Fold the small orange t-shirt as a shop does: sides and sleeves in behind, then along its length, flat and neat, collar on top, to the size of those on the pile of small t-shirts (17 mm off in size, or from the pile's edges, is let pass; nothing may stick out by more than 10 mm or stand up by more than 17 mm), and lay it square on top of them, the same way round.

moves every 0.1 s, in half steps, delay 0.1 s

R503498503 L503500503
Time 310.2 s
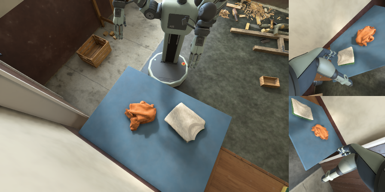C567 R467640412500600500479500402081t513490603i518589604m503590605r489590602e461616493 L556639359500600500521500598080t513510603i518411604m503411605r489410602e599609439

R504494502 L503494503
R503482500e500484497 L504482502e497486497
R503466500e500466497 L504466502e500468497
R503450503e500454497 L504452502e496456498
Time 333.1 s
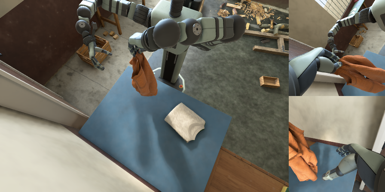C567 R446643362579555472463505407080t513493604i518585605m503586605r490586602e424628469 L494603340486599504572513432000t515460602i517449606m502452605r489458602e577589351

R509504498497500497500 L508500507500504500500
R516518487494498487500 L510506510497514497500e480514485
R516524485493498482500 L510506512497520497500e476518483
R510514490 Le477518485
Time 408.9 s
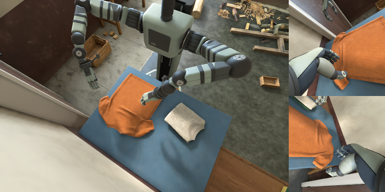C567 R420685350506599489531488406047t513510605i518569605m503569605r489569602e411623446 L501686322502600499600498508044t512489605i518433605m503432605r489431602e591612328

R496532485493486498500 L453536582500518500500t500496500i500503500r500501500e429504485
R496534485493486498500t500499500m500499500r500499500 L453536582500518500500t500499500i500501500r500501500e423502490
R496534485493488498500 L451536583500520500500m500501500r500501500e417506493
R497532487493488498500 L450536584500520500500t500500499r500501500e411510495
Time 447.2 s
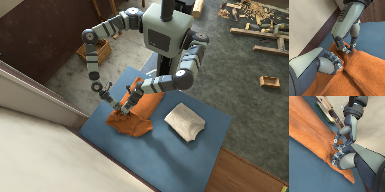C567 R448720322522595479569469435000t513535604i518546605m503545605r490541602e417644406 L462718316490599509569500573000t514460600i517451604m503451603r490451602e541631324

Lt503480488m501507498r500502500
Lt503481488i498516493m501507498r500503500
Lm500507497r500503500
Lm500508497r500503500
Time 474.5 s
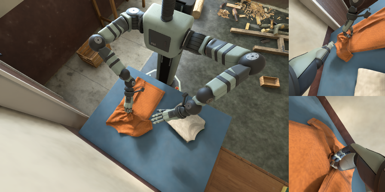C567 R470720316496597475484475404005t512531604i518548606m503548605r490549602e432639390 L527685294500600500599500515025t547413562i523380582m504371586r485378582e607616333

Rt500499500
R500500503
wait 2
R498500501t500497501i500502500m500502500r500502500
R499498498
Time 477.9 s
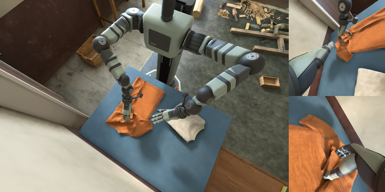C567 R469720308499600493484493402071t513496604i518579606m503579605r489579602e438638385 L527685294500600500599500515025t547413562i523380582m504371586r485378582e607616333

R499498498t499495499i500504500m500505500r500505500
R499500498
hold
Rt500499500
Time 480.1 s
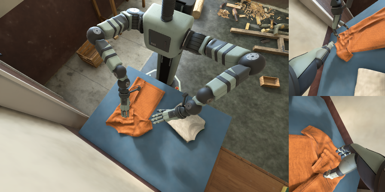C567 R468703313499600494494494400069t513499605i518580605m503581605r489582602e434627391 L527685294500600500599500515025t547413562i523380582m504371586r485378582e607616333

R495454573504484499500t500505500i500494500m500495500r500495500
R497454579504484499500m500496500r500495500e462472559
R496456581504484499500t500504500i500495500m500495500r500495500e463476563
R496456581503484500500t500504500m500496500r500495500e466478566
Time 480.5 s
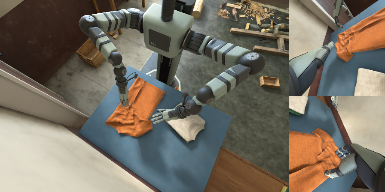C567 R468694328500600496506496400058t513503605i518574605m503575605r489575602e427620402 L527685294500600500599500515025t547413562i523380582m504371586r485378582e607616333

R496460578503484500500t500504500i500495500m500495500r500495500e472480564
R497462572504484499500t500504500m500496500r500496500e475484561
R496468562504484499500t500504500i500495500m500495500r500495500e480490555
R497474551504484499500t500504500m500496500e484496544
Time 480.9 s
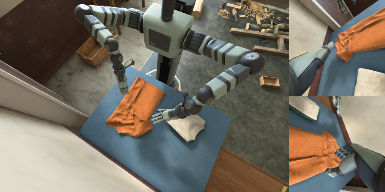C567 R467686343500600498517498401049t513508605i518569605m503569605r490569602e420616416 L527685294500600500599500515025t547413562i523380582m504371586r485378582e607616333

R498482535503488500500t500504500
Rt500507500i500496500m500498500
Rt501517497i500490499m500495499
Rt500501500i500501500m501500500
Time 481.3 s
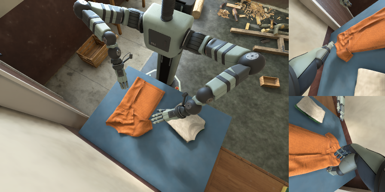C567 R466683349500600500524500403038t513514605i518564605m503565605r490567602e418615423 L527685294500600500599500515025t547413562i523380582m504371586r485378582e607616333

Rt500496500i500503500m500501500
R500498503 Lt502502501i499501501
Lt516516510i498508508m500506505r500502502
Lt518540525i497516514m500514512r501509509
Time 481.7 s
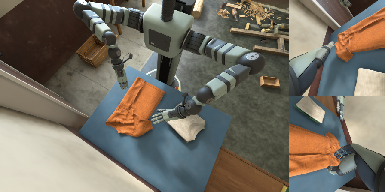C567 R466683349500600500524500403038t513514604i518565605m503565605r490566602e418615423 L527685294500600500599500515025t548414563i522380583m504371586r485379582e607616333

Lt500564537i496523517m500527516r502515512
Lt463576533i497522514m500531513r503520514
Lt451561518i498516509m500524508r503522512
Lt465536504r502516508
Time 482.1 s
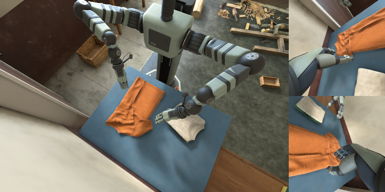C567 R466683349500600500524500403039t513514604i518565605m503565605r490566602e418615423 L527685294500600500599500515068t543485604i518405602m504403604r488397597e607616333

Lt485517497
Lt492507498
R507502502500496500500 L498502501t494501500i500502501m499503500r500504500
R517508502500488500500 L494506502
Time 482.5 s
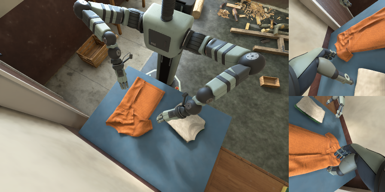C567 R466683349500600500524500403039t513514604i518565605m503565605r490566602e418615423 L527685294500600500599500515080t516510604i518411604m504410606r489409603e607616333

R527512501501484502500r500499500 L491510502t498497501i500503501m500503500r500503500
R534516501501482502500 L487514500t499494502m500500499r500502500
R541518500500482500500 L486518498500502503500t500483503i500507502m500503500r500504500
R546522499500482500500 L486518498t500498500i500502500m500502500r500502500
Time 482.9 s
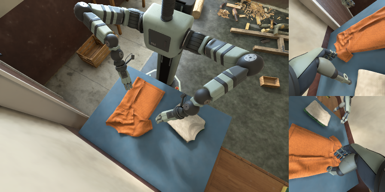C567 R472686349499600501535501406039t513513604i518565605m503565605r490566602e419615420 L525688294500600500599500515079t513505605i518414605m503413605r489414602e605616332

R550524498500482500500 L484520500t500500499i500503500m500505500r500504500
R554526497501482502500 L482522499i500502499m500505500
R558528499503482500500t500501500i500499500m500499500 L480524501t500499499i500503500m500505500r500504500e481516482
R560528498500482500500 L479526499500502503500t500498500i500501500m500501500r500503500e481518482
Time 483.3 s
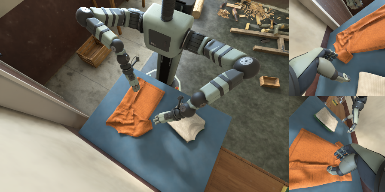C567 R483691348498600501546502411039t513513604i518565605m503565605r490566602e422616412 L521693293499600500599501514070t513502605i518419606m503418605r489418602e602617329

R563530498500482500500t500502500r500499500 L480528498t500486501i500507501m500504500r500505500
R561530499500482500500t500501500 L480526498t500498500i500502500m500503500r500502500
R564532500500482500500 L479526499t500498500i500503500m500505500r500504500
R564532500500482500500e534526450 L477526500t500502499i500501499m500504500r500503500
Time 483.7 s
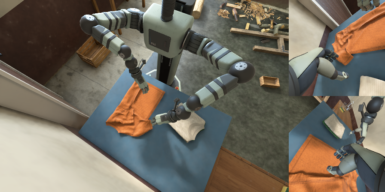C567 R496697347498600502558502418037t513515604i518564605m503564605r490565602e428619401 L517699292497600500599503513059t513495605i518423606m503422605r490422602e598620326

R563530498501482502500e537528450 L477528500500500503500t500498499i500502499m500505500r500505500
R563530498501482502500 L479528499i500503500m500504500
R560528498500482500500 L479526499t500496500i500505500m500505500r500505500
R558528499500482500500 L479524499498502501500t500490500i500507500m500503500r500503500
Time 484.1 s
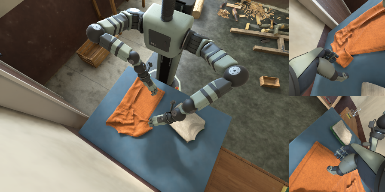C567 R509704346497600503568504427037t513515604i518564605m503564605r490565602e436623391 L512705291496600500599504513054t513494604i518426605m503427605r490427602e594623323

R554526500500482500500t500502500r500499500 L480522501t500498500i500501500m500501500r500501500
R551526500500482500500t500507499i500497500m500498500 L482522499t500498500i500501500m500503500r500503500
R548524499500482500500t500502500i500499500m500499500 L484520500t500499500i500504500m500505500r500505500
R543520499501482502500t500498500 L486518501500500503500t500491500i500506500m500502500
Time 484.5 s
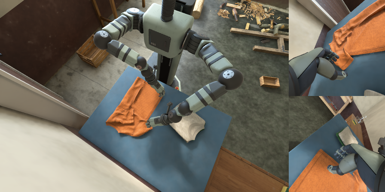C567 R520710345497600503577504436032t513518604i518563605m503563605r490564602e444628384 L508710291496600500599504512046t513489604i518430605m503431605r490431602e589625321

R537516501500482500500 L487516500t500499500i500501500m500501500r500501500
R531514501500482500500t500498500 L488512502t500498500i500502500m500503500r500503500
R521510501500486500500 L491508502500502500500t500497500i500503500m500502500
R508504501500492500500 Lt501482497i500511499m500505499
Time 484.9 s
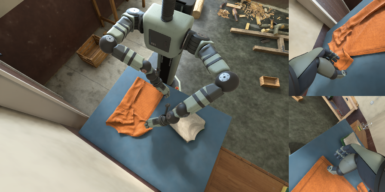C567 R528713345496600503584505446035t513516604i518563605m503563605r490564602e451631379 L506713290495600500599505512038t513485604i517434605m504434605r490435602e586628320

R501500504 Lt499500500i500502500m500502500
Lt500505500
hold
hold
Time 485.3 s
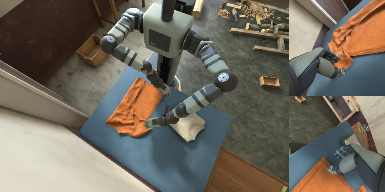C567 R528714345496600503585505448035t513516604i518563605m503563605r490564602e452631379 L506714290495600500599505512032t513482604i517438605m504437605r490436602e585628320

hold
R498498501
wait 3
R500504503 L500504503
R503512503 L500512503
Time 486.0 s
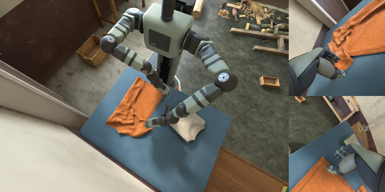C567 R528714345496600503585505448035t513516604i518563605m503563605r490564602e452631379 L506714290495600500599505512035t513485604i517437605m504437605r490436602e585628320

R505518503 L500520503
R504520502 L500522503
R504518502 L501522504
R504516502e503520495 L501520504
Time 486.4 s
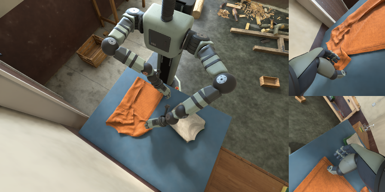C567 R529717344496600503585505448035t513516604i518563605m503563605r490564602e453633378 L506718290495600500599505512035t513485604i517437605m504437605r490436602e584630319

R503516503e502520496 L500516503
R500514503e500516497 L500514503
R500510503 L500512503
R500508503 L500508503
